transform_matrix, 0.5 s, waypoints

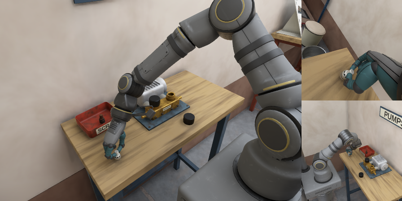R 386 235 843, -2 6 -100, -32 95 6, 2, tips 15 28 90, 15 47 92, 6 37 55. Base. Camera 15 385 1325, 64 -50 -59, -62 -78 -1
matrix: -0.947 -0.321 -0.016 0.386 -0.321 0.945 0.055 0.235 -0.002 0.057 -0.998 0.843; gripper: 0.002; thumb: 0.015 0.028 0.090; index: 0.015 0.047 0.092; middle: 0.006 0.037 0.055
base: 0.000 0.000 0.000

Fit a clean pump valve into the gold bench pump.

matrix: -0.947 -0.320 -0.022 0.389 -0.321 0.945 0.055 0.225 0.003 0.060 -0.998 0.930; gripper: 0.000; thumb: 0.017 0.045 0.080; index: 0.019 0.031 0.080; middle: 0.006 0.038 0.053
